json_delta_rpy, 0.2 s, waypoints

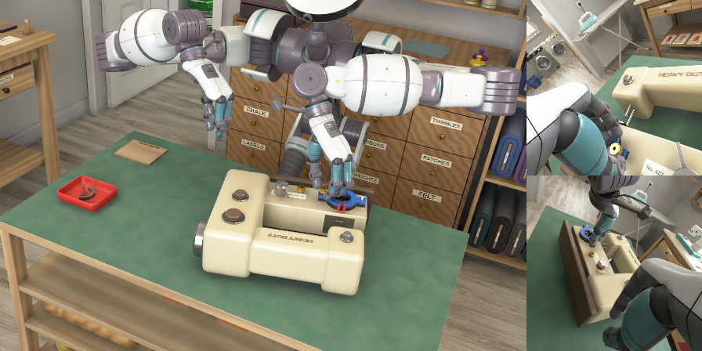R 687 -70 204, 0 -1 -100, 46 89 0, 5, tips 22 40 153, 24 77 155, 9 54 93. L 700 236 137, 1 0 -100, -43 -90 0, 26, tips 21 -35 153, 34 -82 154, 9 -81 154. Base. Camera 1873 537 874, -80 -31 -52, -41 91 8

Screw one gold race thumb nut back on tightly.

{"right": {"position": {"x": -0.4, "y": -0.2, "z": 0.4}, "rotation": {"roll": 0.1, "pitch": -0.1, "yaw": 0.0}, "thumb": {"thumb_x": 0.2, "thumb_y": 0.1, "thumb_z": 0.0}, "middle": {"middle_x": 0.0, "middle_y": 0.1, "middle_z": -0.4}}, "left": {"position": {"x": -0.3, "y": 0.1, "z": 1.4}, "rotation": {"roll": 1.3, "pitch": 0.2, "yaw": 27.9}, "thumb": {"thumb_x": 0.3, "thumb_y": 0.5, "thumb_z": -0.1}, "index": {"index_x": 0.0, "index_y": 0.1, "index_z": 0.0}, "middle": {"middle_x": 0.0, "middle_y": 0.0, "middle_z": 0.1}}, "base": {"forward": -0.1, "left": -0.1, "turn_left": 0.0}}
